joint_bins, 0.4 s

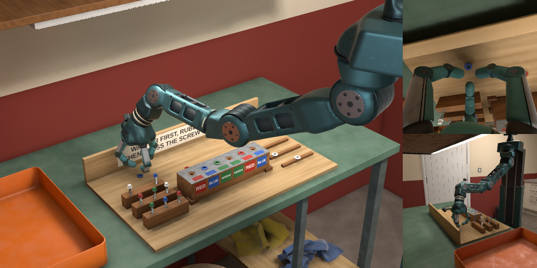R joints 10 55 44 22 -66 144, 698 -73 44, -1 0 -100, -92 -38 1, 24, tips 0 -21 137, 17 10 136, -17 10 137. Torso joints 656. Base. Camera -156 1149 987, 41 -77 -49, -88 -47 -1

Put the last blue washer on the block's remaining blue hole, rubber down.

128 133 115 129 136 125 41 128 128 128 128 128 128 128 128 128 128 128 128 128
